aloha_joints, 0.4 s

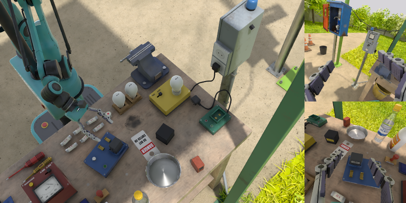R joints 116 -26 120 44 57 125, -1 -576 163, 27 -75 -60, -95 -29 -7, 78. L joints 22 -4 114 83 79 117, 516 106 349, 55 -83 -12, -72 -54 43, 116. Torso joints 94. Camera -165 -1183 1389, 28 40 -87, 75 -66 -6
[0.382, -0.074, 1.986, 1.449, 1.371, 2.045, 1.00, 2.029, -0.448, 2.086, 0.761, 0.988, 2.185, 0.67, 0.094]

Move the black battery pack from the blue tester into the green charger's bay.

[0.382, -0.074, 1.987, 1.449, 1.370, 2.045, 1.00, 1.942, -0.370, 2.225, 0.613, 0.896, 2.300, 0.67, 0.094]
